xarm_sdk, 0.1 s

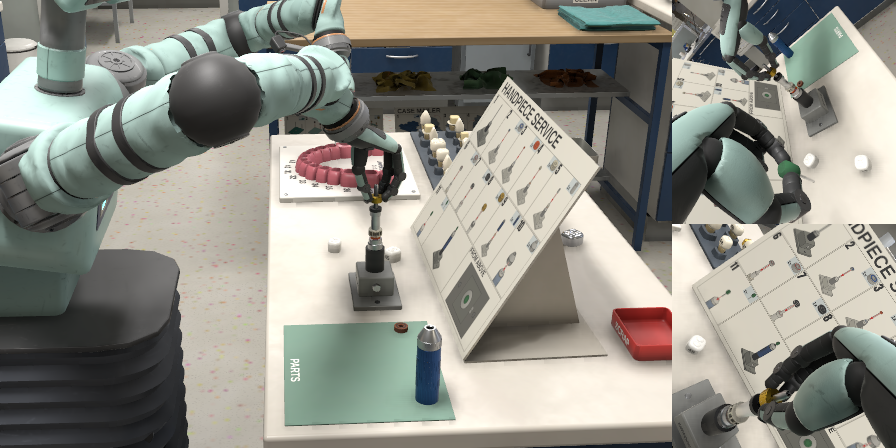R 496 -80 157, 0 0 -100, 93 38 0, 10, tips 12 27 105, 20 50 105, 5 50 105. L 455 129 185, 0 0 -100, -34 94 0, 4, tips 15 -27 90, 16 -48 92, 5 -38 54. Base. Camera 367 -1280 642, 6 91 -40, 100 -6 0
right.set_servo_cartesian([496.1, -80.2, 157.3, 180.0, 0.2, 112.2])
right.set_gripper_position(109)
right.move_thumb(11.6, 27.2, 104.9)
right.move_index(19.6, 50.0, 105.2)
right.move_middle(4.9, 50.2, 105.5)
left.set_servo_cartesian([455.2, 129.0, 184.6, -179.8, 0.1, -160.0])
left.set_gripper_position(37)
left.move_thumb(14.9, -26.8, 90.1)
left.move_index(15.7, -48.0, 91.5)
left.move_middle(5.4, -37.8, 54.1)
base.move(0.0, 0.0, 0.0)

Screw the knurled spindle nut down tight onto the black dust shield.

right.set_servo_cartesian([496.4, -80.4, 152.4, 180.0, 0.2, 112.2])
right.set_gripper_position(0)
right.move_thumb(12.6, 42.2, 99.9)
right.move_index(18.6, 43.6, 103.2)
right.move_middle(4.8, 41.7, 101.8)
left.set_servo_cartesian([455.2, 129.3, 184.6, -179.8, 0.1, -160.0])
left.set_gripper_position(0)
left.move_thumb(15.3, -29.9, 89.1)
left.move_index(16.0, -43.7, 89.2)
left.move_middle(5.4, -37.3, 54.4)
